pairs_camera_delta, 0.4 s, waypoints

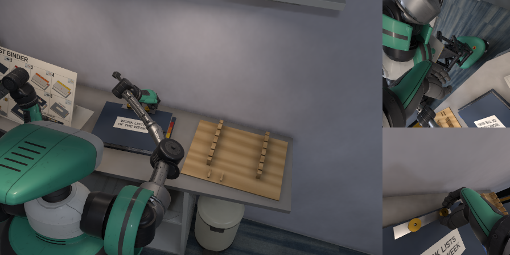R -188 -85 1524, -5 59 81, 84 -41 35, 28, tips 15 25 124, 24 68 125, 6 68 125, -10 40 65, -22 39 58. L -464 18 1183, 47 33 82, 22 -94 25, 12, tips 15 -33 124, 21 -60 125, 4 -60 125, -12 -61 122, -27 -63 109. Base. Camera 2050, 5 -63 -77

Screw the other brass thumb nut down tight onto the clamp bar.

R: position x=-2 y=-1 z=-3 rotation rx=+0.3 ry=-12.4 rz=-19.0 grip=-1 thumb thumb_x=+0 thumb_y=+0 thumb_z=+0 index index_x=+0 index_y=+0 index_z=+0 middle middle_x=-1 middle_y=+0 middle_z=+0 ring ring_x=+0 ring_y=+0 ring_z=+1 little little_x=+0 little_y=+0 little_z=+1 | L: position x=+0 y=+0 z=+0 grip=-1 thumb thumb_x=+0 thumb_y=+0 thumb_z=+0 index index_x=+0 index_y=+0 index_z=+1 middle middle_x=+0 middle_y=+0 middle_z=+0 ring ring_x=+0 ring_y=-1 ring_z=+0 little little_x=+0 little_y=+0 little_z=+0 | base forward=+0 left=+0 turn_left=+0.0
